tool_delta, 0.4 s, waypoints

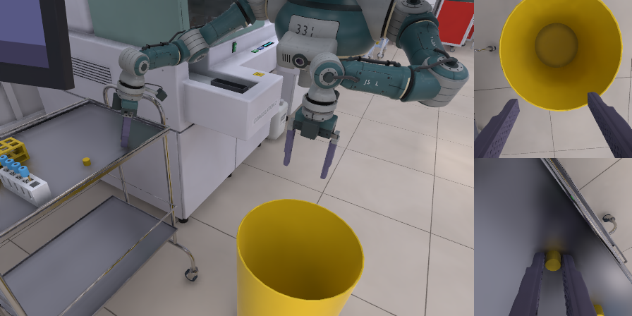R -298 486 754, -24 97 -7, 29 0 -96, 20. L 181 428 582, 0 100 0, 87 0 -49, 80. Camera 1250, 3 58 82, 100 -5 0

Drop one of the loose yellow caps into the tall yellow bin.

R488500441500500500480 L500500500
